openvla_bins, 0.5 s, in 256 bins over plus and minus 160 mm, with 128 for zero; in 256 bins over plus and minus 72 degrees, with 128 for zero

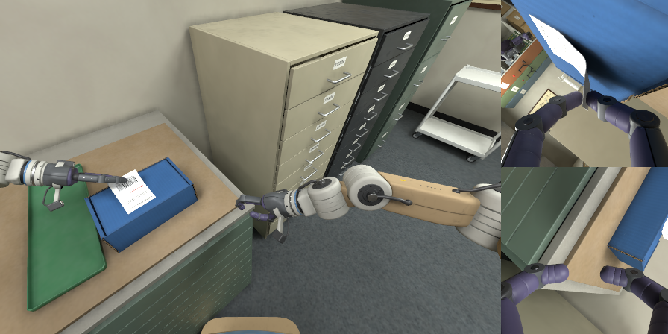R -16 123 553, -74 25 62, -64 -54 -55, 29, tips 0 -23 130, 0 23 131. L -359 36 549, 84 13 53, -53 0 85, 1, tips 0 9 145, 0 -9 146. Base. Head 0 46. Camera 554, 0 -69 -72

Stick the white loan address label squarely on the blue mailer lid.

128 128 128 128 128 128 60 128 128 128 128 128 128 130 134 131 154 112 145 46 128 139 129 128 122 128 128 128 128 128 128
